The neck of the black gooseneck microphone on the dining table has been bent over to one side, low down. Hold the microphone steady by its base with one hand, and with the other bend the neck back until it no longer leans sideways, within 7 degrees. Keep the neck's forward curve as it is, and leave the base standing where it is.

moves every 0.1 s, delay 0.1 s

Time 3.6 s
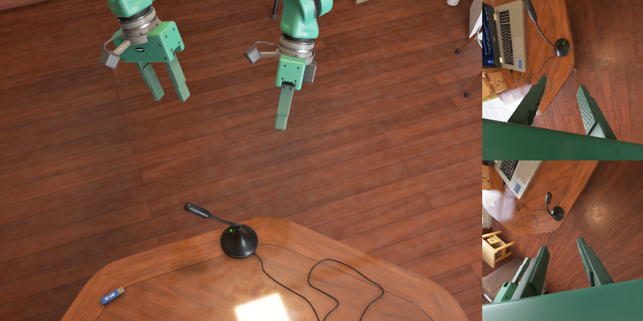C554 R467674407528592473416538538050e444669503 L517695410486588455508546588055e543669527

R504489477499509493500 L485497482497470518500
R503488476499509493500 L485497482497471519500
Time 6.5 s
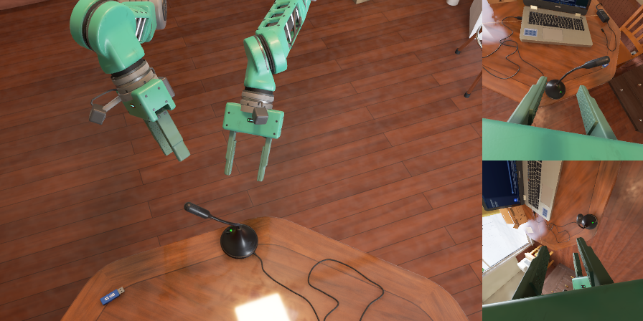C554 R471679378541581458449558563050e443679484 L499711388483568428403500523055e536686522

R500514500e500515500 L500514500e500515500
R500514500e500515500 L500514500e500515500
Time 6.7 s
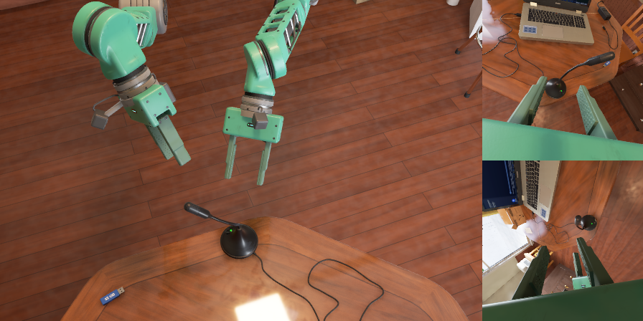C554 R471682378541581459449558563050e443682484 L499715388483568428403500523055e536690522

R500514500e500514500 L500514500e500515500
R500515500e500515501 L500515500e500515500
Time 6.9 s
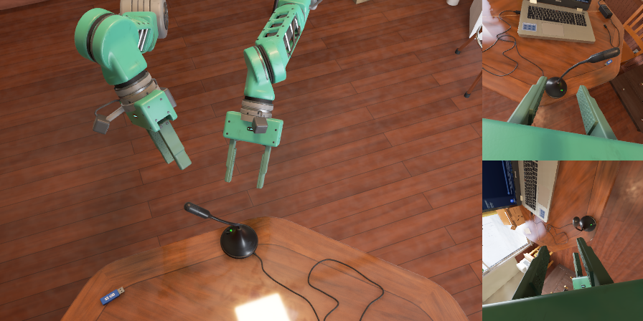C554 R471685378541581458449558563050e443685484 L499718388483568428403500523055e536693522

R500516500e500516500 L500515500e500515500
R500515500e500516500 L500516500e500515501
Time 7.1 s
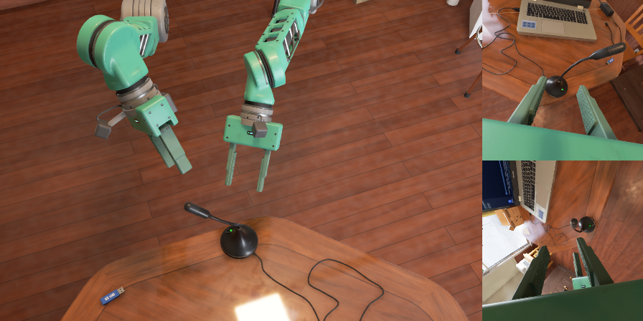C554 R471689378541581459449558563050e443688484 L499721388483568428403500523055e536696522

R500514500e500514500 L500515500e500515500
R500514500e500514500 L500514500e500515500
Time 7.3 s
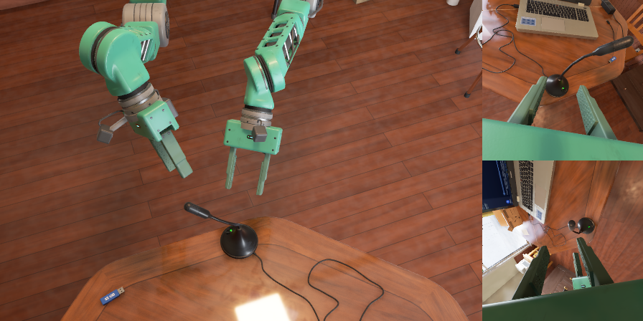C554 R471692378541581459449558563050e443692484 L499725388483568428403500523055e536699522

R500515500e500515500 L500514500e500515500
R500516500e500516500 L500515500e500515500
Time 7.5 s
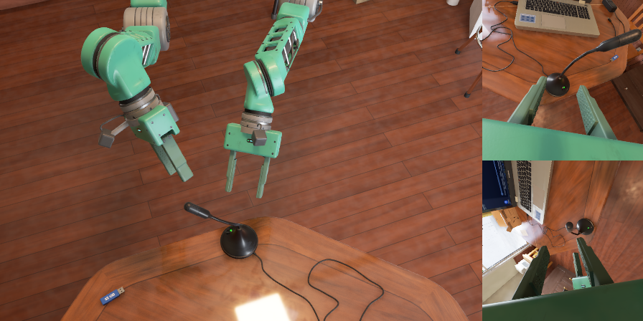C554 R471695378541581459449558563050e443695484 L499727388483568428403500523055e536702522

R500515500e500515500 L500516500e500515500
R500515500e500515500 L500515500e500515500
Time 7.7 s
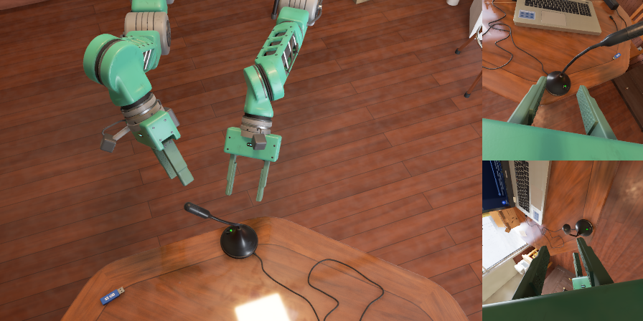C554 R471698378541581459449558563050e443698484 L499731388483568428403500523055e536706522

R500513500e500514500 L500514500e500515500
R500510500e500512499 L500509500e499514499
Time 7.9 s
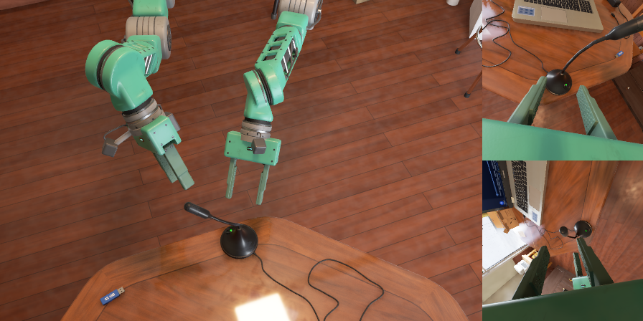C554 R471702378541581459449558563050e443701484 L499734388483568428403500523055e536709522

Re500507498 L500504500e499509499
hold
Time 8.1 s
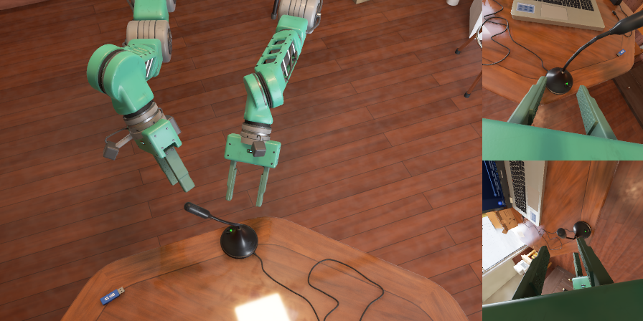C554 R472704378541581459449558563050e443704483 L499736388483568428403500523055e536712522

hold
hold
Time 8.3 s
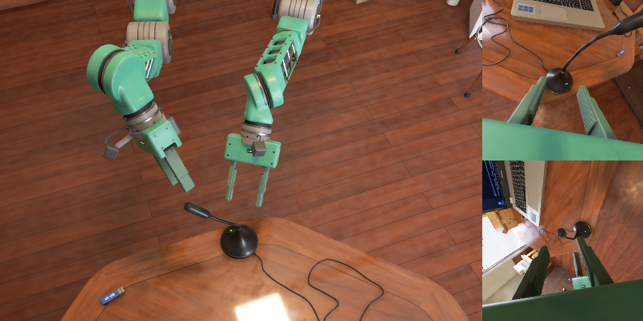C554 R472703378541581459449558563050e443705483 L499736388483568428403500523055e536713522

hold
R504509496 L498510490
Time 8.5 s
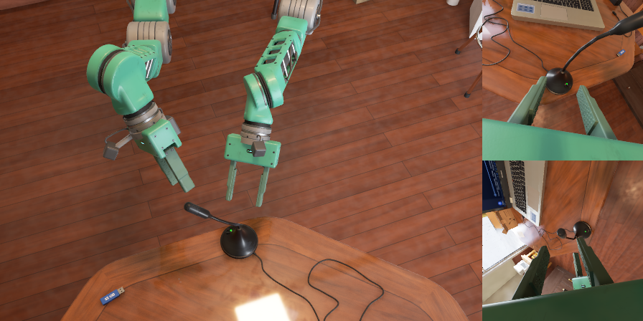C554 R471703378541581459449558563050e443704483 L499736388483568428403500523055e536713522

R509516491 L495519479
R512522488 L495523475500499500500
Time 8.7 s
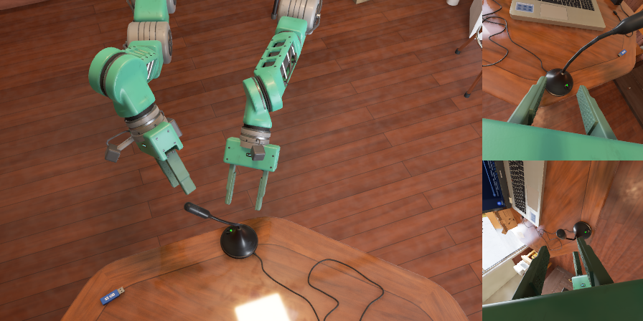C554 R473706377541581459449558563050e443705483 L499739385483568428403500523055e536712521

R513521488500501499490 L495520477499499500485
R512523490 L496517483
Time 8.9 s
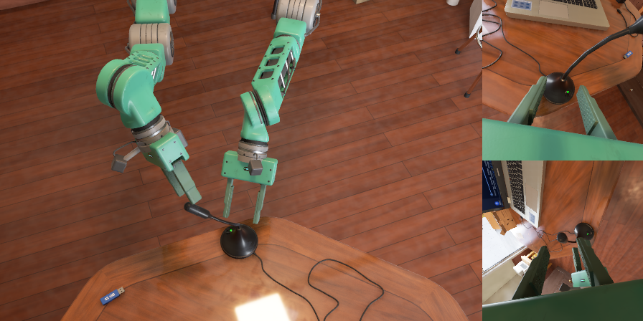C554 R475710374541581459449558563050e444706483 L497743379484568428402500522055e534708517

R510518491e504509496 L497512489500500500460e498491493
R507513493e503511495 L499506494500500500460e499491494
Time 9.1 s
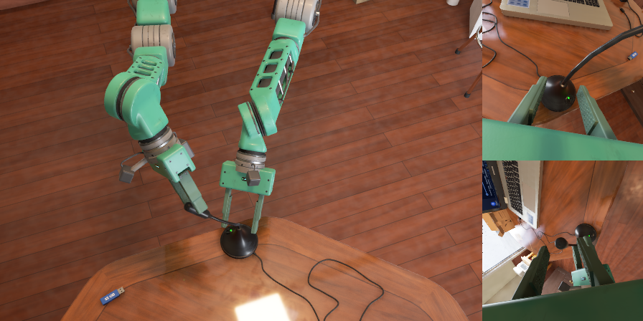C554 R478715373541581459450558564050e445707482 L497746376484567428402500522055e533704513

R505510495 L500503498500500500460e500495497
L500498499500500501460e500498499
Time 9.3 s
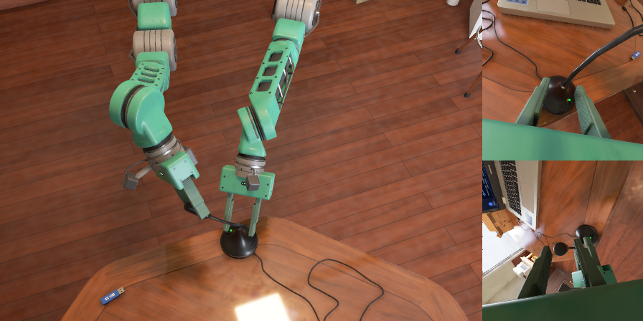C554 R479717371541581459450558564040e446709481 L497747375484567428402500522041e533703512

R501503500 L500502501501500500463e500500501
R500500500e500503498 L500500500500500500500e500498500
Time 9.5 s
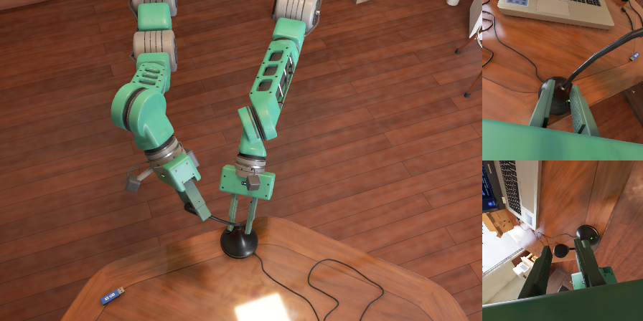C554 R480718371541581458450558564040e446710481 L497748375484568428402500522019e533702512

R500500499500500500474
hold
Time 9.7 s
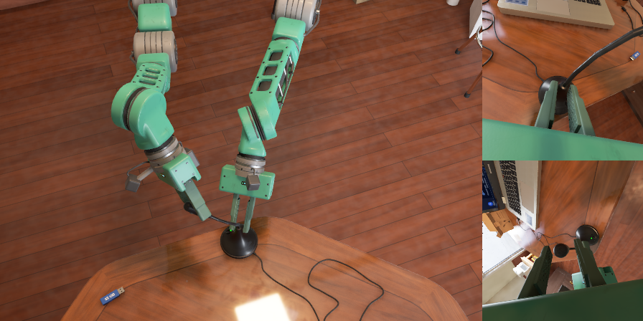C554 R480718371541581458450558564040e446710481 L497748375484568428402500522019e533701512

hold
hold
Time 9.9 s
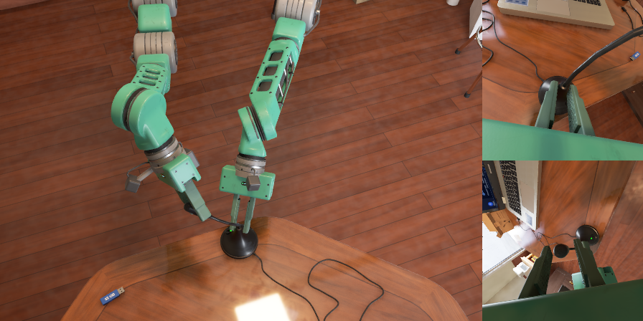C554 R480718371541581458450558564036e446710480 L497748375484568428402500522018e533701512

hold
R500500500
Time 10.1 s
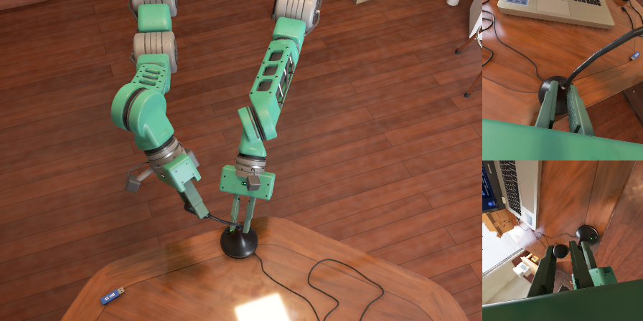C554 R480718371541581458450558564020e446710480 L497748375484568428402500522018e533701512

hold
hold
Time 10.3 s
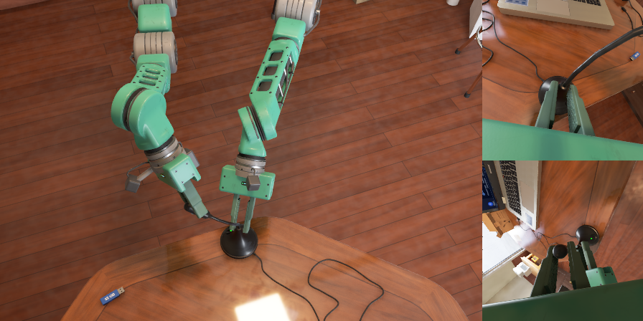C554 R480718371541581458450558564018e446710480 L497748375484568428402500522018e533701512

hold
hold
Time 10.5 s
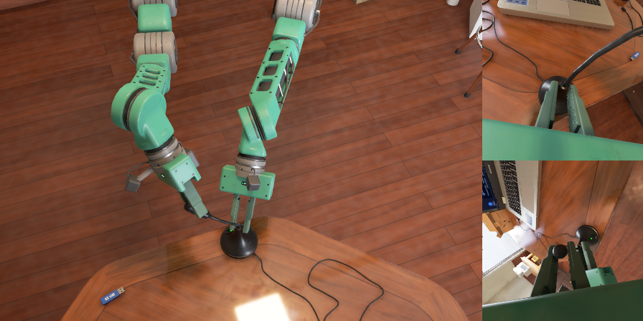C554 R480718371541581458450558564018e446711480 L497748375484568428402500522018e533701512

R502498503497500503500 L500501500
R504495505494500506500 L500502500
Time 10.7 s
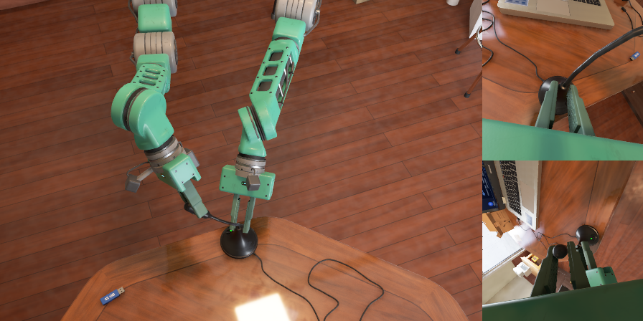C554 R480718371541581458449559563018e446711480 L497748375484568428402500522018e533701512

R507494508491500508500 L500503501
R508493509489500510500
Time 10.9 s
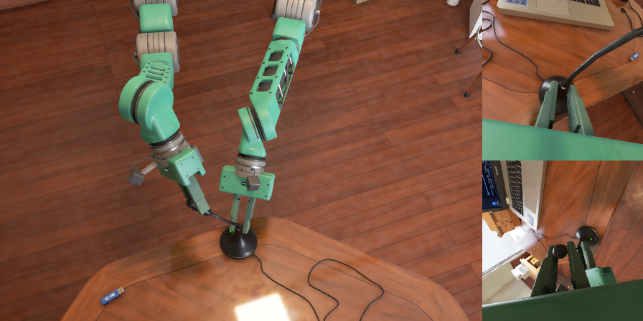C554 R481716372535580451445560559018e448714484 L496748375484567428402500522018e533702512

R509493510488500511500
R509494510488500511500
